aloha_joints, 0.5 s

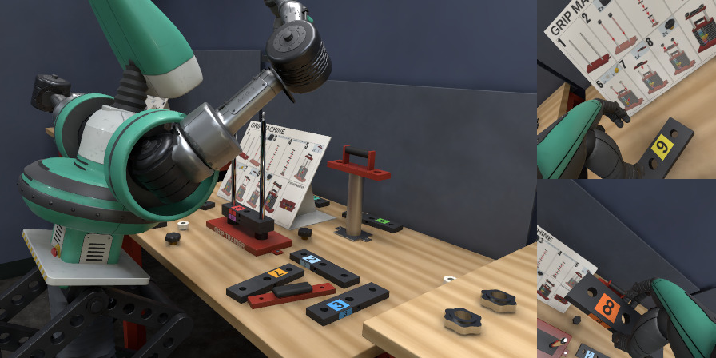R joints 146 23 -73 82 91 -109 59, 483 -48 486, -2 -1 -100, 100 -1 -2, 43, tips 16 22 124, 24 79 125, 6 79 125, -10 42 56, -22 42 51. L joints 56 111 -52 124 82 -39 28, 461 423 92, 0 0 -100, -100 -1 0, 64, tips 15 -7 124, 24 -86 125, 6 -87 125, -10 -40 66, -21 -39 59. Torso joints 137. Base. Camera -218 -937 483, 57 78 -25, 81 -58 2
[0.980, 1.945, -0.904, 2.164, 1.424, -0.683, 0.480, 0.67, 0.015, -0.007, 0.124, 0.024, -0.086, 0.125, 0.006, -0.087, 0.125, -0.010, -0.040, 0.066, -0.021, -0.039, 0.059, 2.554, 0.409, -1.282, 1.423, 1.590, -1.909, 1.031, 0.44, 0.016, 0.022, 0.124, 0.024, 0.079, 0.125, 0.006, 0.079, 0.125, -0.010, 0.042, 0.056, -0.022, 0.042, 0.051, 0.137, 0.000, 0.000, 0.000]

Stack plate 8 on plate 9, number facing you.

[0.980, 1.948, -0.906, 2.167, 1.423, -0.680, 0.481, 0.67, 0.015, -0.007, 0.124, 0.024, -0.086, 0.125, 0.006, -0.086, 0.125, -0.010, -0.040, 0.066, -0.021, -0.039, 0.059, 2.520, 0.356, -1.333, 1.674, 1.641, -1.826, 1.330, 0.29, 0.019, 0.055, 0.112, 0.022, 0.060, 0.122, 0.006, 0.062, 0.120, -0.011, 0.042, 0.057, -0.022, 0.042, 0.051, 0.137, 0.000, 0.000, 0.000]
